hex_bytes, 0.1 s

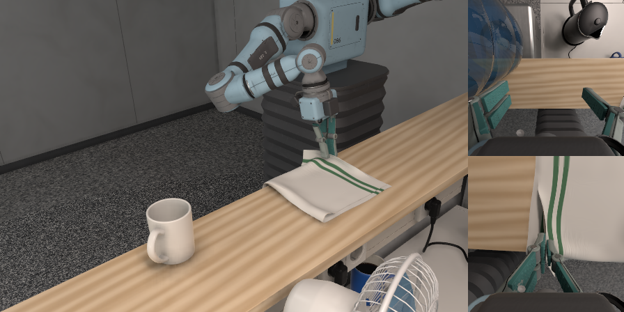R 202 471 965, 17 98 -9, -77 8 -63, 2. L 671 286 1068, 0 100 0, -79 0 -62, 120. Camera 511, -3 44 90, 100 6 0

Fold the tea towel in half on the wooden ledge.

82F7D07B68048357E4FFF800800800800800800000
